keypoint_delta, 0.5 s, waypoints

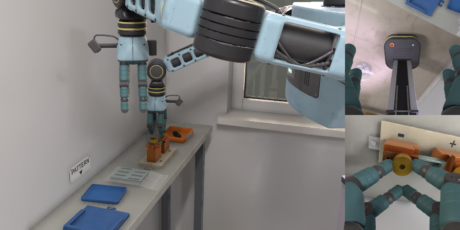R -51 534 1487, 0 100 0, -14 0 -99, 18, tips 19 -17 131, 19 17 131, -19 5 127, -19 -5 127. L -81 258 933, 0 100 0, -8 0 100, 112, tips 19 66 131, 19 -66 131, -19 -66 131, -19 66 131. Base. Camera 618, 0 30 95, 100 -1 0

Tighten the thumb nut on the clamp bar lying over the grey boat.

R517499515519501466484501538t500523490i500467482m500482489r500517489 L500500500500500500500500500 B500500500
